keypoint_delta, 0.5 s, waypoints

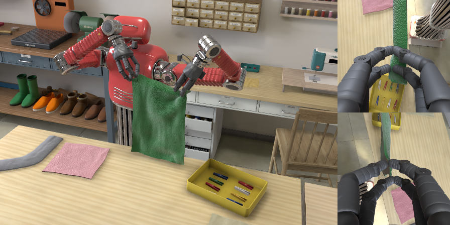R -151 670 1521, 40 81 -44, -48 -22 -85, 0, tips 17 -18 145, 18 -1 144, -18 4 147, -18 -5 148. L 62 690 1419, -46 88 8, 40 13 91, 0, tips 18 4 146, 18 -5 147, -18 -12 144, -18 5 143. Camera 1074, 1 49 87, 100 -2 0

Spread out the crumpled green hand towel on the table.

R499524499498499496502501503t501525487i500467474m500460469r500541468 L500526499t500472481i500542468m500532480r500470480
